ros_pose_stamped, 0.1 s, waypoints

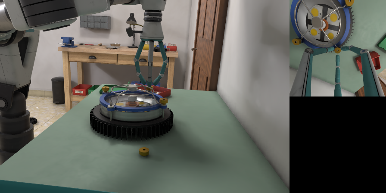R 585 -112 111, 0 1 -100, -2 100 1, 28, tips 0 -21 199, 18 10 199, -18 10 199. Base. Camera 612 -910 294, -5 96 -28, 100 7 4
pose: {position: {x: 0.5848, y: -0.1124, z: 0.1113}, orientation: {x: 0.009, y: -1.000, z: -0.003, w: 0.000}}
gripper: {position: 0.0282}
thumb: {thumb_x: 0.0000, thumb_y: -0.0208, thumb_z: 0.1990}
index: {index_x: 0.0176, index_y: 0.0104, index_z: 0.1994}
middle: {middle_x: -0.0175, middle_y: 0.0100, middle_z: 0.1992}
base: {forward: 0.0000, left: 0.0000, turn_left: 0.000}

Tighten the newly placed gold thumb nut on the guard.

pose: {position: {x: 0.5851, y: -0.1119, z: 0.1112}, orientation: {x: 0.440, y: -0.898, z: -0.003, w: -0.002}}
gripper: {position: 0.0271}
thumb: {thumb_x: 0.0000, thumb_y: -0.0209, thumb_z: 0.1990}
index: {index_x: 0.0176, index_y: 0.0105, index_z: 0.1993}
middle: {middle_x: -0.0176, middle_y: 0.0102, middle_z: 0.1991}
base: {forward: 0.0006, left: 0.0000, turn_left: 0.000}
